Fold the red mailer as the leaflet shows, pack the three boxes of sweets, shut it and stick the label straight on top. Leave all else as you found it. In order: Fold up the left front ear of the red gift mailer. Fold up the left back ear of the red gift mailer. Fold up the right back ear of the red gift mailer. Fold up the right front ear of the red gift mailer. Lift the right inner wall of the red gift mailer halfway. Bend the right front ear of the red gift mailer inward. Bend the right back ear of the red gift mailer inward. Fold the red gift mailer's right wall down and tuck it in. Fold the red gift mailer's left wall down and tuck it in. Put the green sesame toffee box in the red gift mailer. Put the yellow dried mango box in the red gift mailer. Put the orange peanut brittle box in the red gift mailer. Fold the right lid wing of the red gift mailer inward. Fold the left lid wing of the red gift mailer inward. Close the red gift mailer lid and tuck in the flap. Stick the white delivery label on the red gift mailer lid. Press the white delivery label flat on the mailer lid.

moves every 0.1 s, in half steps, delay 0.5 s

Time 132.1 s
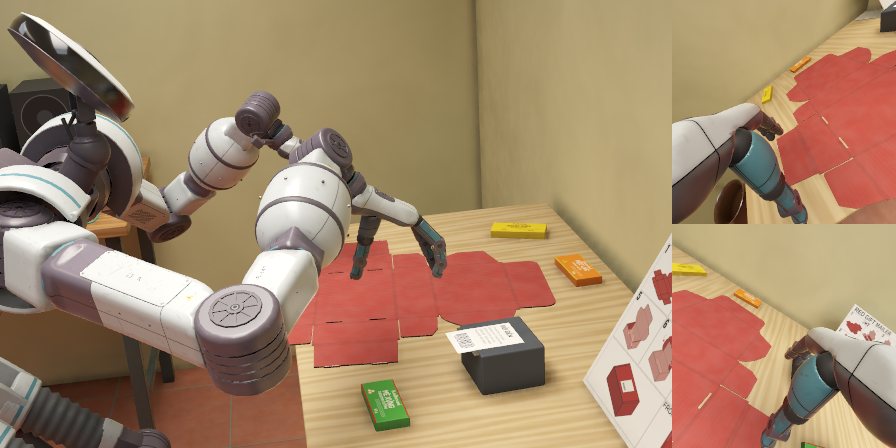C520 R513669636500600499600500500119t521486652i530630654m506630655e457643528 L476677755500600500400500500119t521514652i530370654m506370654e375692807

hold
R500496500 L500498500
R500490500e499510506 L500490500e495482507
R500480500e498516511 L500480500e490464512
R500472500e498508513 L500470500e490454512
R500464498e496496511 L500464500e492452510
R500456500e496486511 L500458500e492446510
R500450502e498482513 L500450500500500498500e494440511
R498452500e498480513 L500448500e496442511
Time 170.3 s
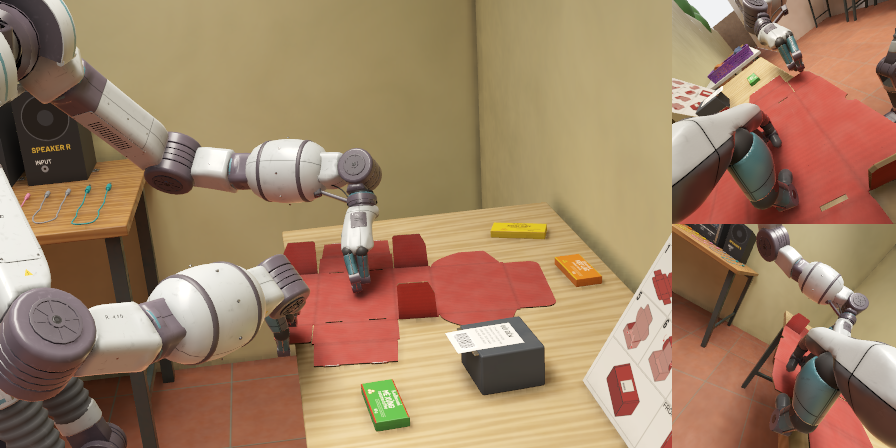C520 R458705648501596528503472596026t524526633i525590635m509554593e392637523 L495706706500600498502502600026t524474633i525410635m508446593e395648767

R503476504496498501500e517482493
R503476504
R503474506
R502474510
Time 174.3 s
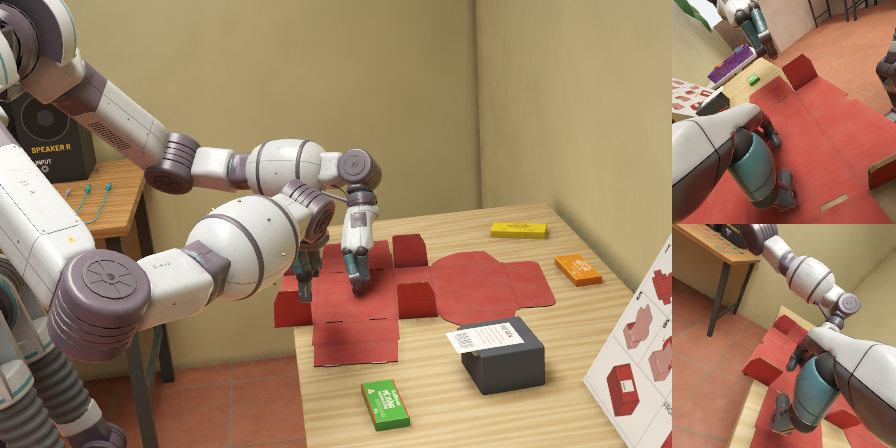C520 R472684651501600510503490600026t524526633i525590635m509554593e411626528 L495707706500600498502502600026t524474633i525410635m508446593e395648767

R534582472e508516523
R517564491496500499500e505516519
R506538501496502499500 Lt500501501
R503524506
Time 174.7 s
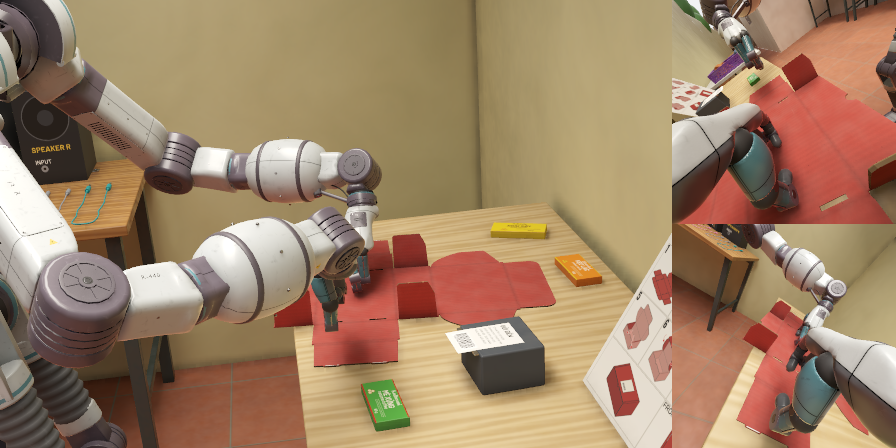C520 R484690632501599513502487599026t524526633i525590635m509554593e406625524 L495707706500600498502502600026t524474633i525410635m508446593e395648767

R501524504
R500516502
R500514502
hold
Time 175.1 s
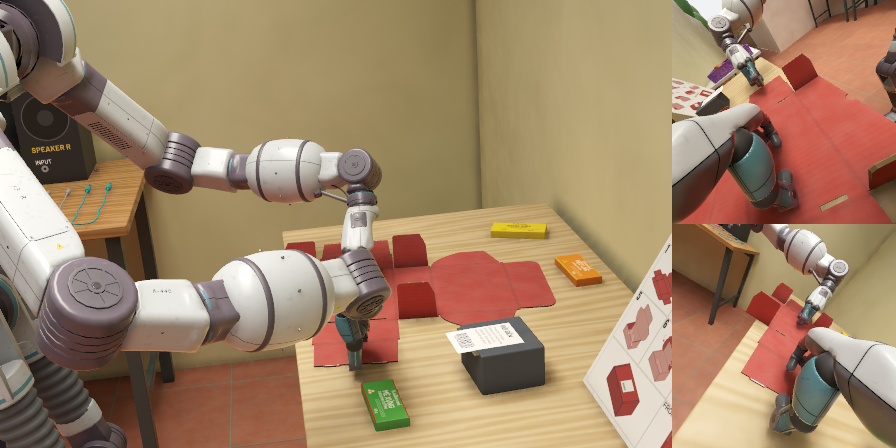C520 R491704624500599512502488599026t524526633i525590635m509554593e407629528 L495707706500600498502502600026t524474633i525410635m508446593e395648767

hold
Rt500499502
hold
hold
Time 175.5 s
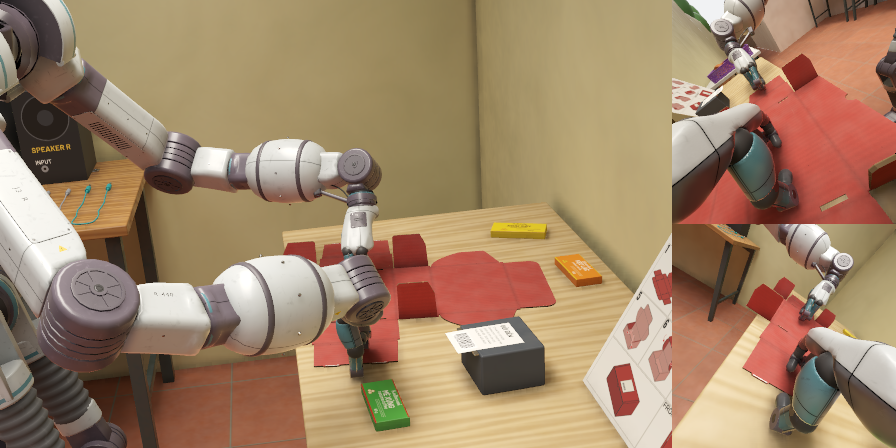C520 R491707624501599511503489599025t524527632i525590635m509554593e407630529 L495706706500600498502502600026t524474633i525410635m508446593e395648767

R502508510
R505506517t500499503
R504506522t501499502
R503506518504500501500
R502502512514498502500
R501494506527498501500
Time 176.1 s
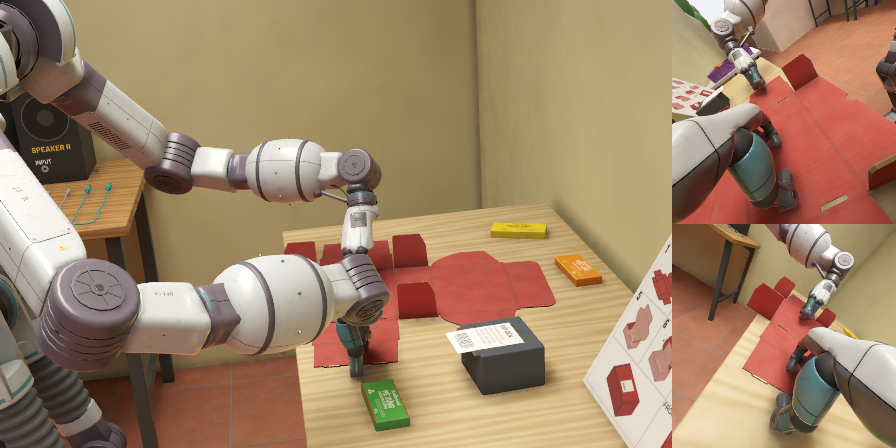C520 R491707624501599510503490599025t524527632i525590635m509554593e408630529 L495706706500600498502502600026t524474633i525410635m508446593e395648767

R500488502531500501500
R501480504526500500500t500503499 Lt500501500
R501474508516500499500
R500472512t499504498
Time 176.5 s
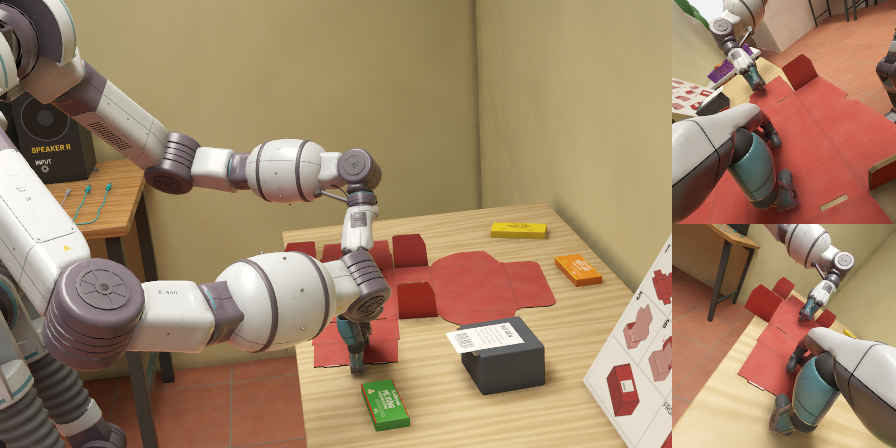C520 R492707627501599511503489599027t524525634i525590635m509554593e409630530 L495706706500600498502502600026t524474633i525410635m508446593e395648767

R501472518t499505497
R502470524t499506497e510488498
R501470530e512488500
R500470536t499506498e513494504 Lt500500501
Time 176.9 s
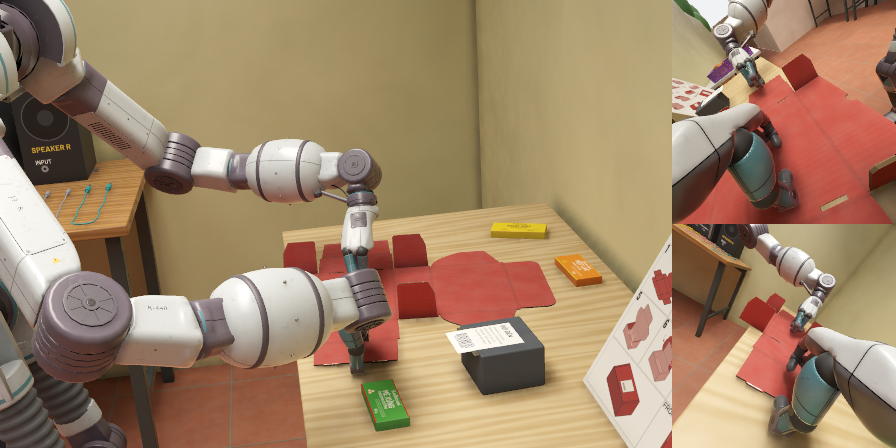C520 R492703628501596528502472596029t525523636i525590635m509554593e404634530 L495706706500600498502502600026t524474633i525410635m508446593e395648767

R501476542e514498510
R501480540
R502480514498500500500
R503484481494500501500
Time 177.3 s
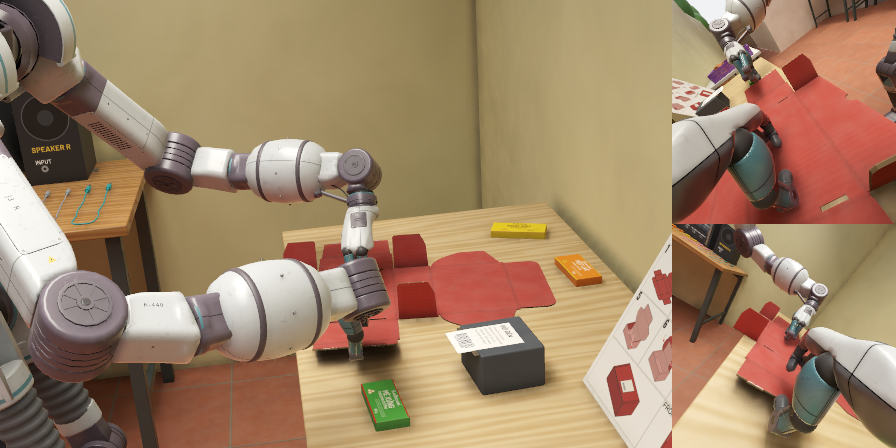C520 R492696629502595531502469595028t525524634i525590635m509554593e404633528 L495707705500600498502502600026t524474633i525410635m508446593e395648767

R502510455488500502500t500498502
R501542447486500502500
R500540465490500502500t500497501
hold
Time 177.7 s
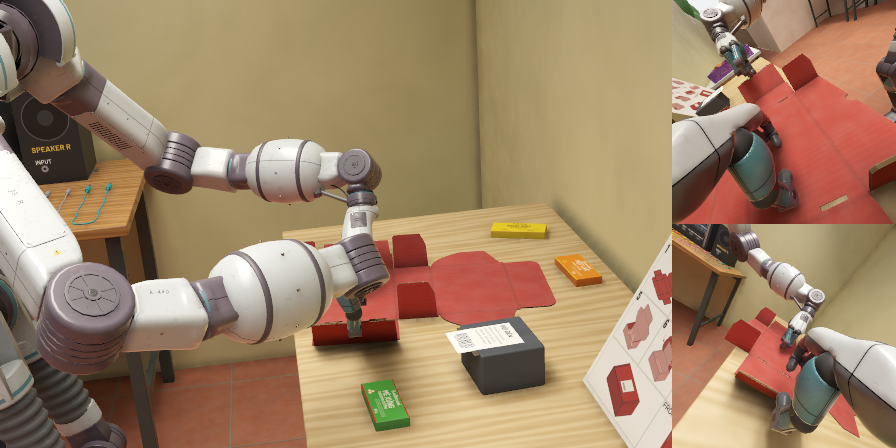C520 R492689636501595530502470595024t524528631i525590635m509554593e407631529 L495706706500600498502502600026t524474633i525410635m508446593e395648767

R504502499
hold
hold
Lt500501500
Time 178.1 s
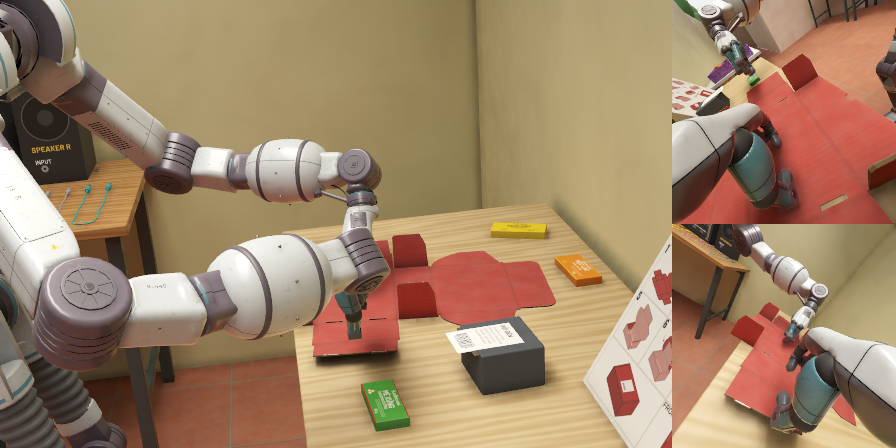C520 R492691628501597523503477597024t524528633i525590635m509554593e406628526 L495706706500600498502502600026t524474633i525410635m508446593e395648767

R502504502
hold
hold
hold
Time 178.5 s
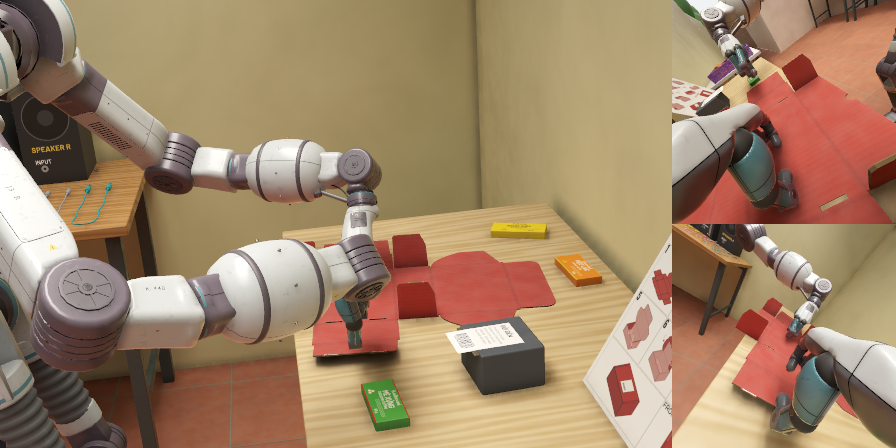C520 R492693626501598521503479598025t524527633i525590635m509554593e406628525 L495706706500600498502502600026t524474633i525410635m508446593e395648767

R501532496496500501500 Li499492504
R501558494492500499500
R502564500e503514516
R504550510e505512517
R502530524
R502512536 Lt500500501
R503494538
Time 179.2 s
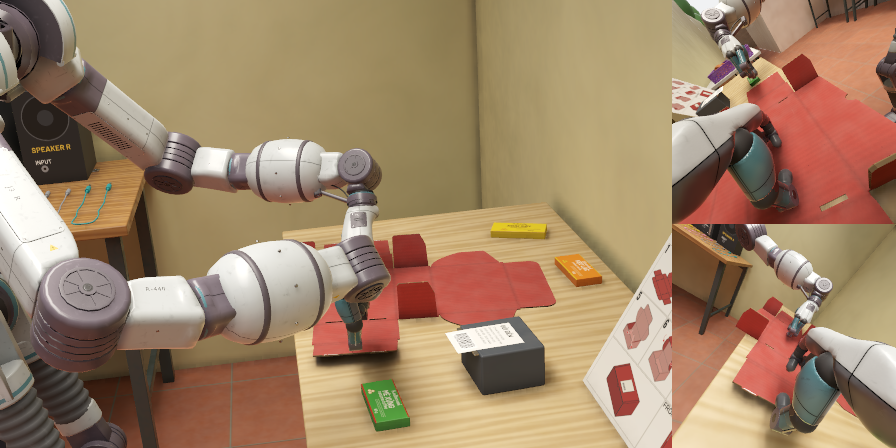C520 R492695626501598520503480598025t524527633i525590635m509554593e406628526 L495707706500600498502502600026t524474633i525410635m508446593e395648767

R501486532 Li498492504
R502476524498500500500
R501468520496500501500
R502460524
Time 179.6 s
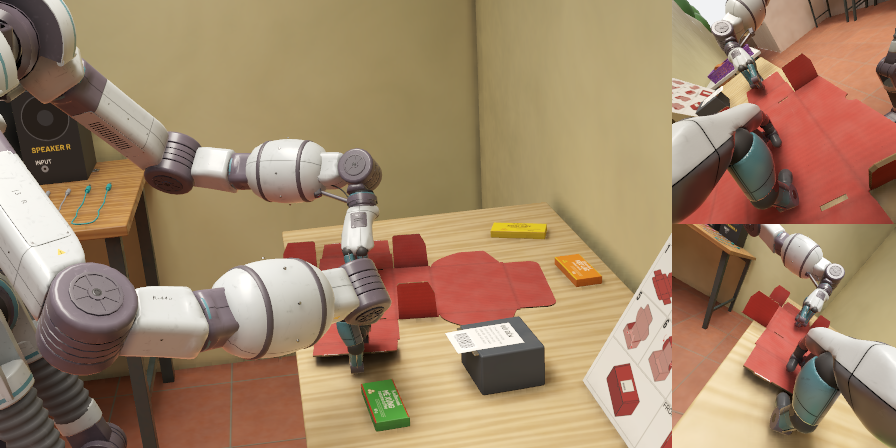C520 R492706628501598518503482598025t524527633i525590635m509554593e407631530 L496707706500600498502502600026t524474633i525410635m508446593e395648767

R503456530
R504456534t501500500 Li498493505
R502458536500500502500
R502454544e526484512
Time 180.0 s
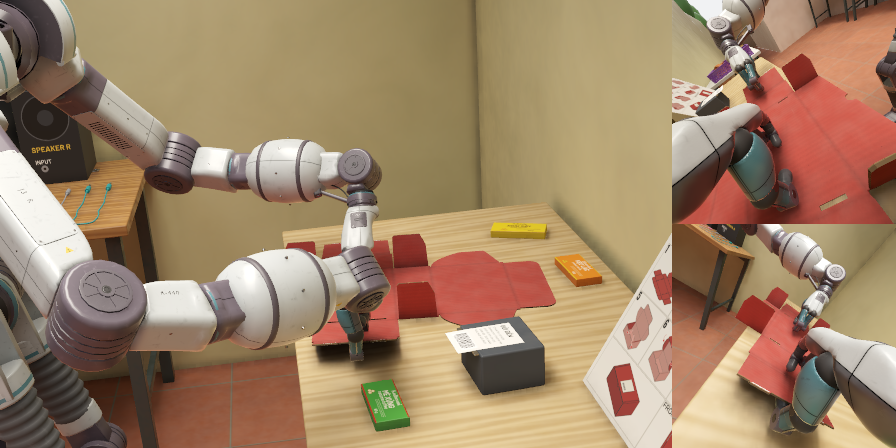C520 R492702635501598517503483598025t524526633i525590635m509554593e409631532 L495707706500600498502502600026t524474633i525409635m508446593e395648767

R503452554
R503454564
R504458568
R504460570
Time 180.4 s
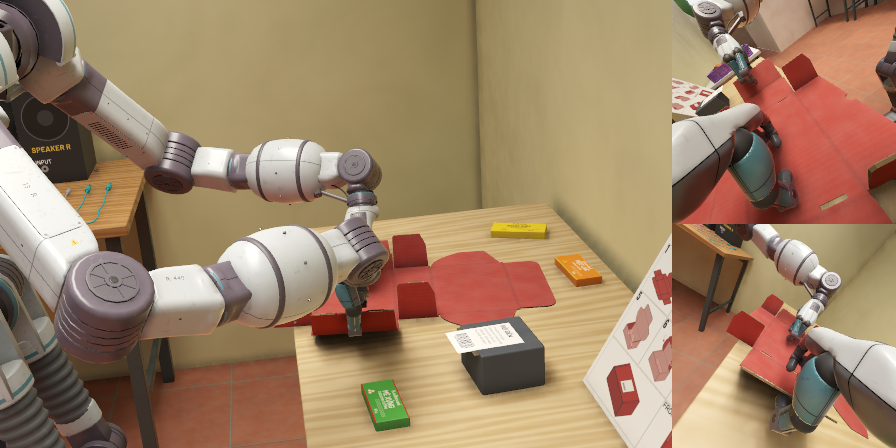C520 R492693640501599516503484599026t524526633i525590635m509554593e412629533 L495707706500600498502502600026t524474633i525409635m508446593e395648767

R502460559502500500500i500498500
R502454502512500500500i501495500
R500450441520500499500e463492439 Lt501501501
R478464429513500496500t499501500i500499500e451488425 Lt501501501
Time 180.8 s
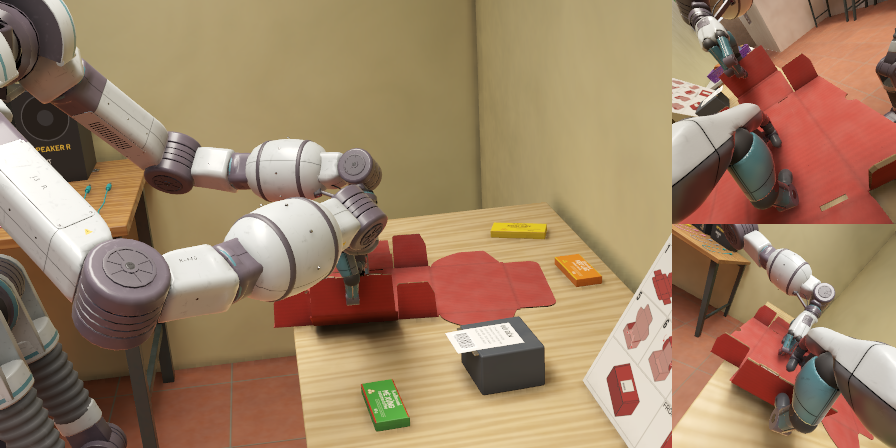C520 R492682651501599516503484599026t524526633i525590635m509554593e418626537 L495707706500600498502502600026t524474633i525410635m508446593e395648767

R450480458501500492500t500505499i500498499m500500499e457486438
R423496501486502488500t500510497i501493497m500500496
R406508532473502486500t501514496i502488495 L498522498
R402520545469502485500t500500501i500500501m500500501 L508500486
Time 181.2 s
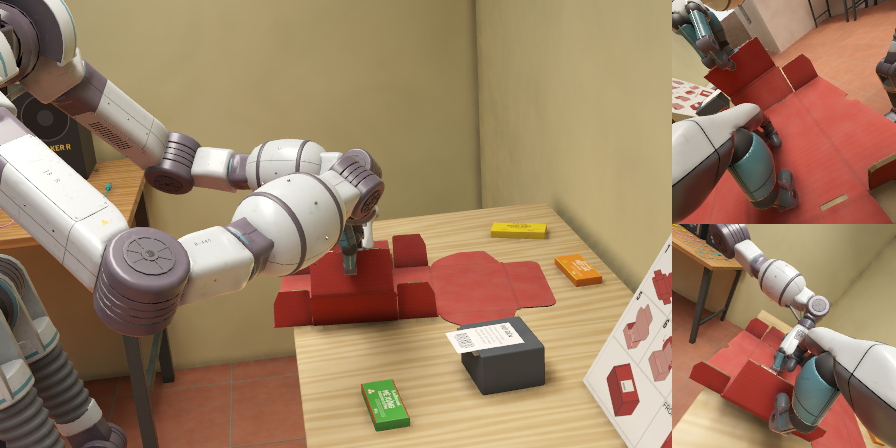C520 R492673661501598519503481598025t525526633i525588635m509554593e422625541 L495707706500600498502502600026t524473633i525409635m508446593e395648767

R410528544471502485500i499503502 L519478468
R426552539482502491500t499495502i499506503 L539478445t499500500
R445568532493500497500 L551492432i501503497
R467552518t500501500 L547514431t499499499i501506496
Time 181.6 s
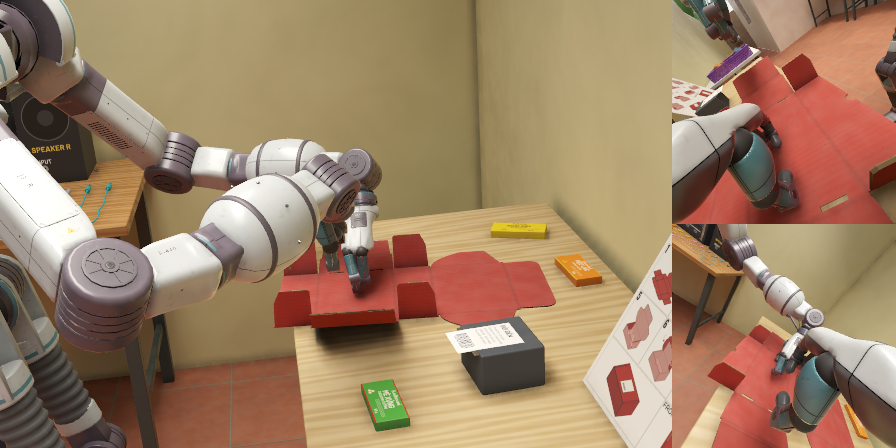C520 R482667652508598520502480598018t524531632i526584634m509554591e414622528 L496706705500600498502502600026t524474633i525410635m508446593e395648767

R489520506 L539526443i501506496
R498504500 L523534468
L507538491
L496530503t501500500
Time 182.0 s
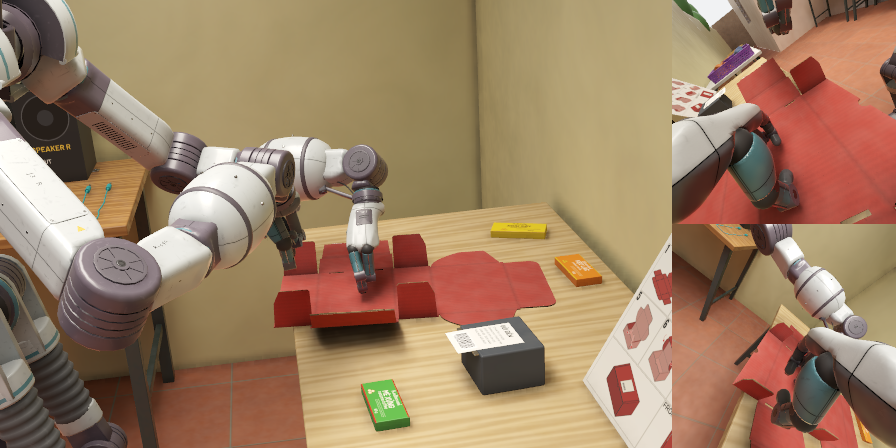C520 R464673661518598500503499600016t524532633i526582634m509554592e414625531 L500703699500600499502501600030t525474634i523403640m508446593e400647763

hold
Li500500502
Lt500499501m500500499
Lt500497500i500502501m500500496
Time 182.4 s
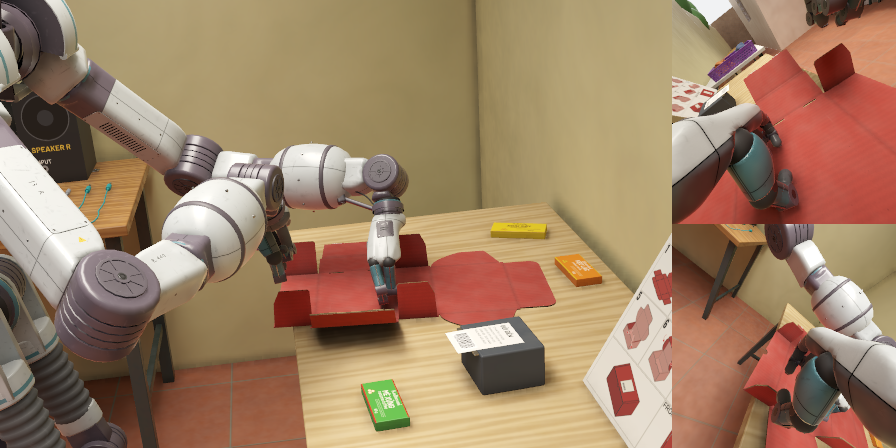C520 R460679664518598500503499600015t524533633i526583635m509554592e413628533 L509706687499600500502500600026t524474633i525409634m508446593e409647751

L494528503500502500500
R504500501 Lm500500496
Lm500500496
Lm500500496
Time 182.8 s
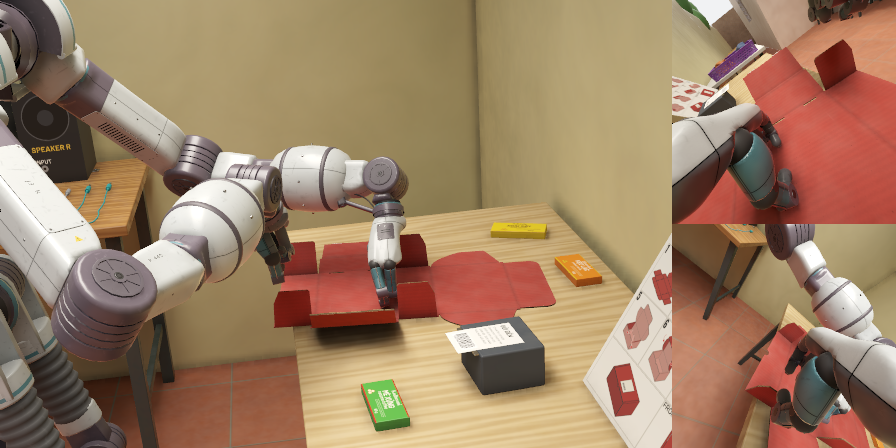C520 R459680664518598500502499600015t524533633i526583635m509554592e412628533 L509707687500600499502501600025t524473632i525410633m508446593e409647751

hold
Lm500500496
hold
Lt500500502m500499497
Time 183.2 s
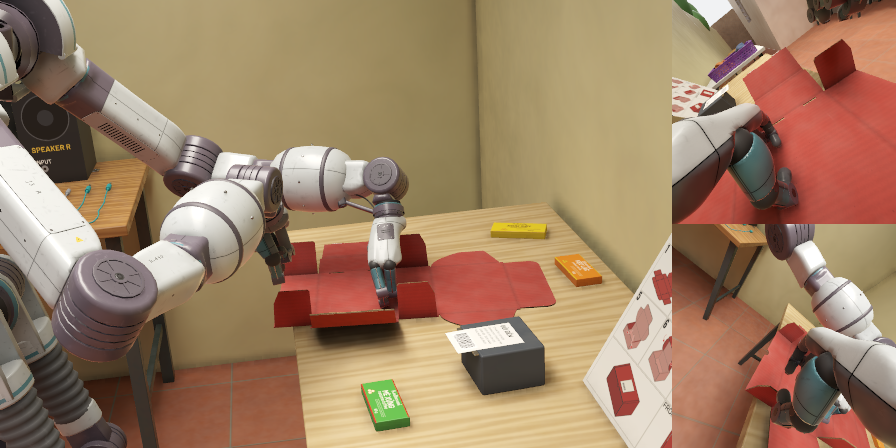C520 R459680664518598500502499600015t524533633i526583635m509554592e412628533 L509707687500600499502501600024t524472631i525410633m508446589e409647751

R504500499
L495526505m501500500
R504500501 Li500501502m500501501
Lm500501502
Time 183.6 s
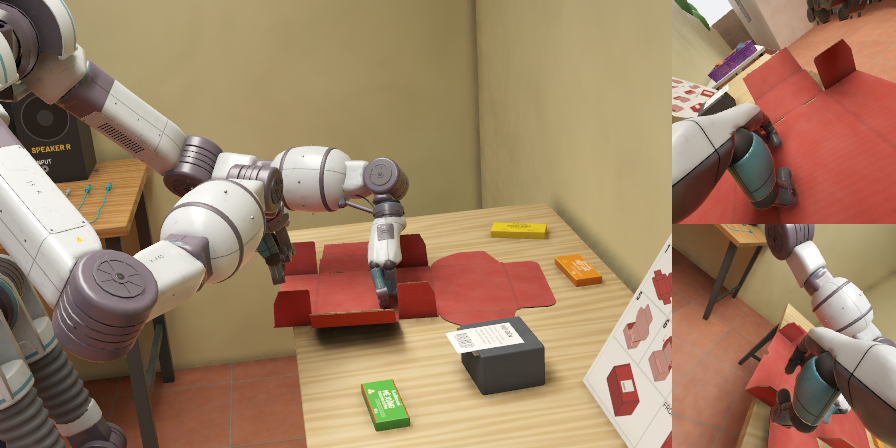C520 R459680664518598500502499600015t524533633i526583635m509554592e412628533 L509707687500600499502501600023t524471631i525410632m508446585e409647751

Lt500501502m500500502
R502514502 Li500500502m500500503
R502538502
R502556502 Lm500500502
R505560503 Lt500502502m500500502
R505552503 Lm500500502
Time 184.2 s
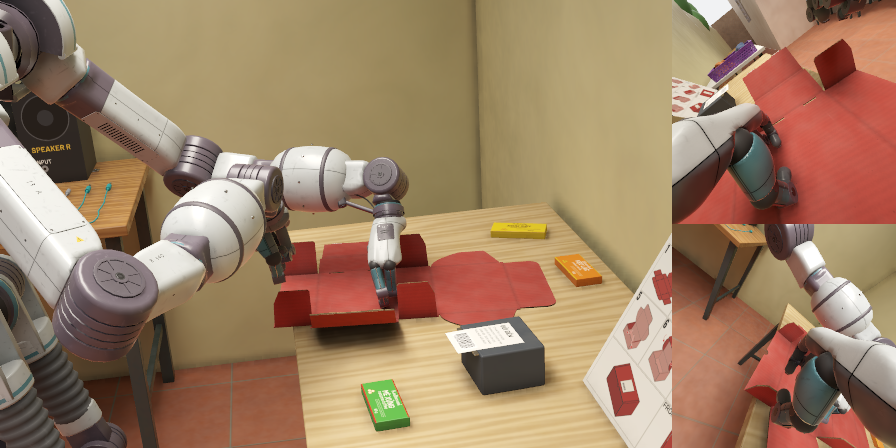C520 R459680664518598500502499600015t524533633i526583635m509554592e413628533 L509707687500600499502501600023t524471631i525410633m509446583e409647751

R502538502
R504522501 Lm500500501
Lm500500501
R502504500
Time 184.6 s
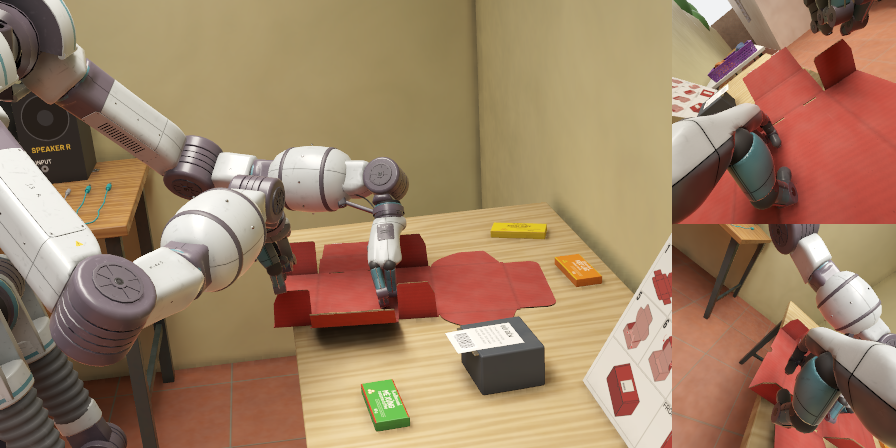C520 R459685664517598500502499600015t524533633i526583635m509554592e411631533 L509707687500600499502501600023t524471631i525410633m509446586e409647751

Rt500501500i500499500
Rt500505500i501496500
hold
Ri500496500
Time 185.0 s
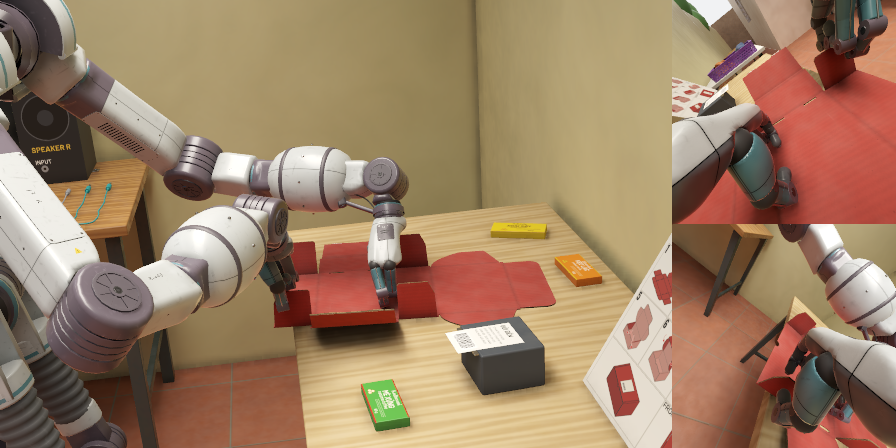C520 R460695664518598500502499600015t524533633i526583635m509554592e409634535 L509707687500600499502501600023t524471631i525411633m509446588e409647751

Ri500496500
Ri500496500
Rt500501500i501496500
Rt500502500i501496500
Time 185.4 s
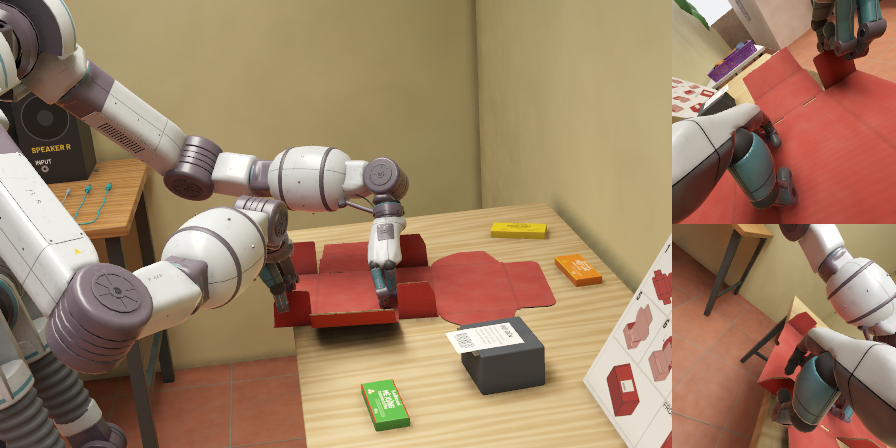C520 R459695664518598500502499600012t524535633i526581635m509554592e409634535 L509707687500600499502501600023t524471631i525411633m509446588e409647751

Rt500503500i501496500
Rt500504500i500496500
Rt500504500i500496500
Rt500504500i500496500
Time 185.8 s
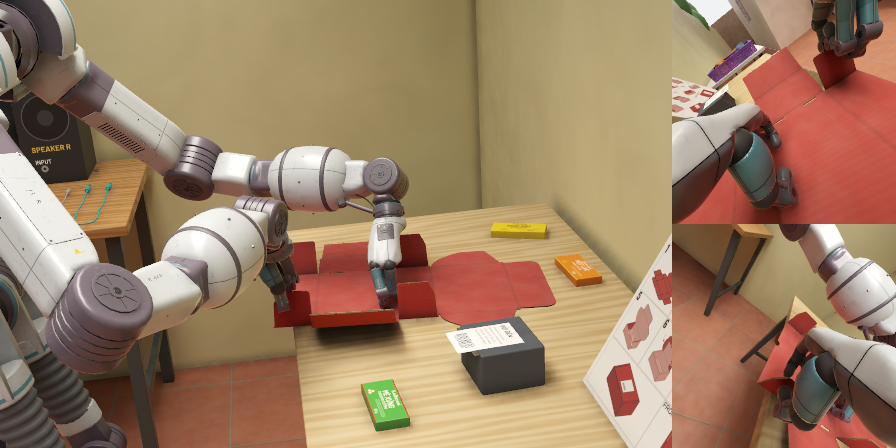C520 R459695664518598500502499600007t524538633i526576635m509554592e409634535 L509707687500600499502501600023t524471631i525411633m509446588e409647751

Rt499504500i500496501
Rt500499500i501496501
Rt500502499i500498499
Rt501507496i501495496m500500497
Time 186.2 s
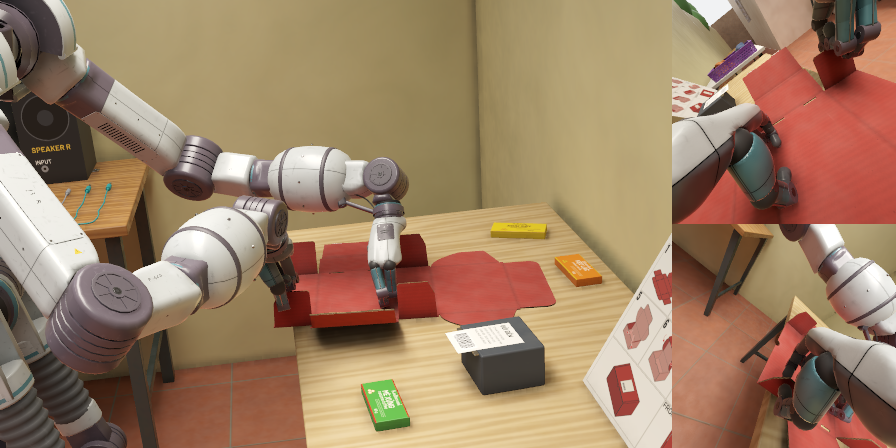C520 R459695664518598500502499600001t524541633i527571635m509554592e409634535 L509707687500600499502501600023t524471631i525411633m509446588e409647751

R506500501t502513494i502491493m500499496
R523490502t502513493i502491494m500500496
R539480501t501514493i502489494m500500496
R549480500m500500496
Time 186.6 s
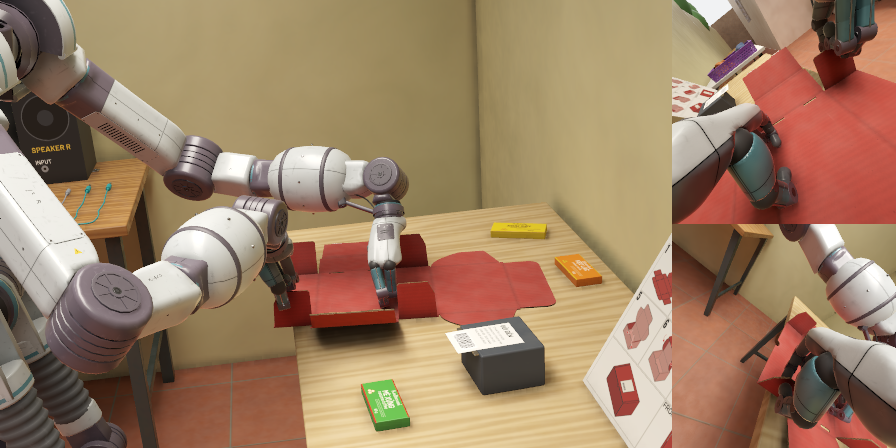C520 R459695664518598500502499600000t524543634i528567636m509554592e409634535 L509707687500600499502501600023t524471631i525411633m509446588e409647751

R552486497t501513494m500500496
R554494497m500500496
R557500498m500500496
R555508499
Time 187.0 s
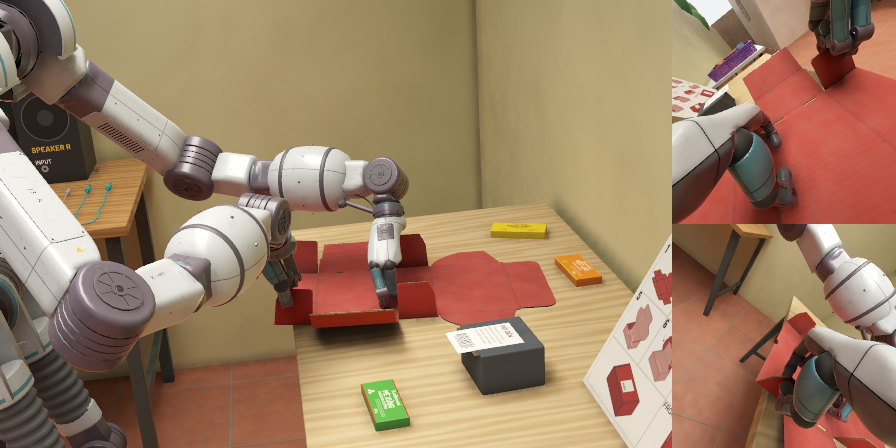C520 R462693664518598500502499600000t525546632i528565634m509554588e410633535 L509707687500600499502501600023t524471631i525411633m509446588e409647751

R554514497m500500497e521492515
R552520497e519494515
R548526498m500501498e515500516
R542530497
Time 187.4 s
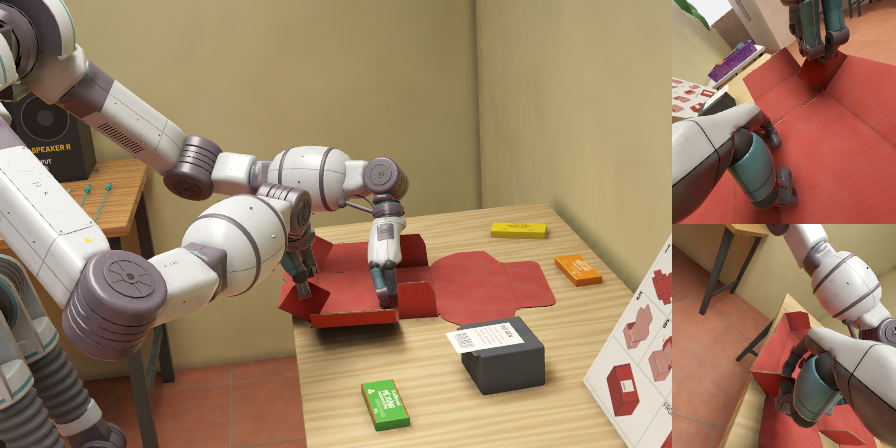C520 R471690664518598501502499600000t525547632i530565634m509554583e414631537 L509707687500600499502501600023t524471631i525411633m509446588e409647751

R536532496
R530530497
R524528498
R516520497
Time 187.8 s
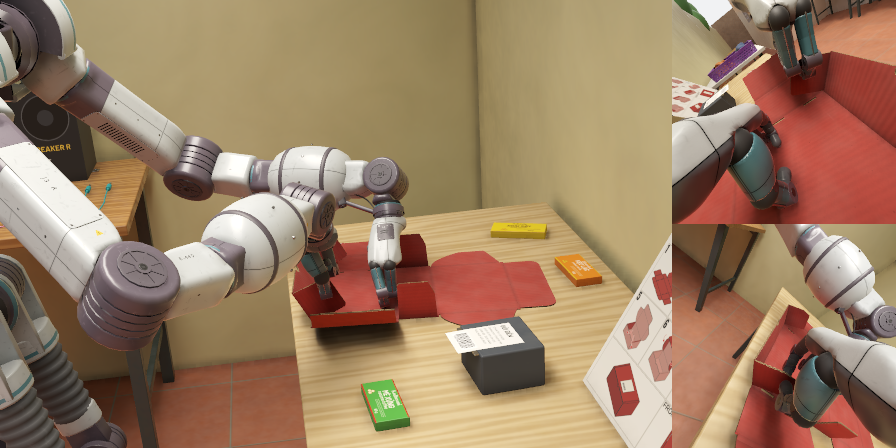C520 R481692664517599500503499600000t525547632i530565634m509555580e419629541 L509707687500600499502501600023t524471631i525411633m509446588e409647751

Rt501509495i500491495
R506506497t501503499i500497499
R508504499t500499500i501500500
R508504499i501501500
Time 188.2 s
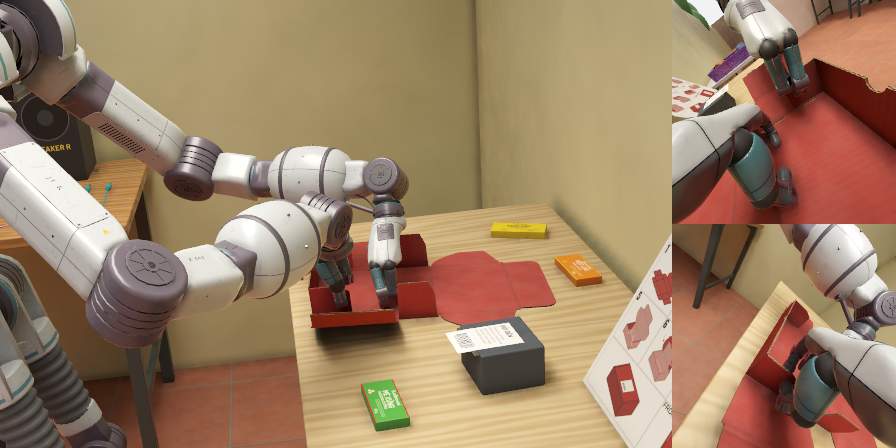C520 R488697664517599500503499600000t525547632i530565634m509555579e421630544 L509707687500600499502501600023t524471631i525411633m509446588e409648751

R506498499
R504462499
R506426499t500498500i500502500 L492524512
R513412492t500494500i500507500m500500502 L470512540t500502502i499499502m500500501
